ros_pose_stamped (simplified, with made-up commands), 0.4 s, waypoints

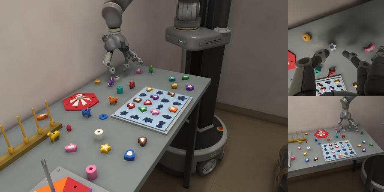R 535 79 857, -1 2 -100, -98 -22 1, 40, tips 0 -33 176, 30 125 157, 0 31 178, -30 125 157. Base. Camera 910 1042 1278, -41 -77 -49, -88 48 -2
pose: {position: {x: 0.5352, y: 0.0789, z: 0.8569}, orientation: {x: -0.781, y: 0.625, z: 0.010, w: 0.002}}
gripper: {position: 0.0404}
thumb: {thumb_x: 0.0000, thumb_y: -0.0329, thumb_z: 0.1757}
index: {index_x: 0.0303, index_y: 0.1246, index_z: 0.1571}
middle: {middle_x: 0.0000, middle_y: 0.0309, middle_z: 0.1783}
ring: {ring_x: -0.0303, ring_y: 0.1246, ring_z: 0.1571}
base: {forward: 0.0000, left: 0.0000, turn_left: 0.000}

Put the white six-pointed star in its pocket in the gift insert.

pose: {position: {x: 0.5508, y: 0.0739, z: 0.8507}, orientation: {x: -0.780, y: 0.626, z: 0.006, w: 0.003}}
gripper: {position: 0.0398}
thumb: {thumb_x: 0.0000, thumb_y: -0.0331, thumb_z: 0.1757}
index: {index_x: 0.0303, index_y: 0.1246, index_z: 0.1573}
middle: {middle_x: 0.0000, middle_y: 0.0310, middle_z: 0.1782}
ring: {ring_x: -0.0303, ring_y: 0.1246, ring_z: 0.1573}
base: {forward: 0.0001, left: 0.0000, turn_left: -0.001}
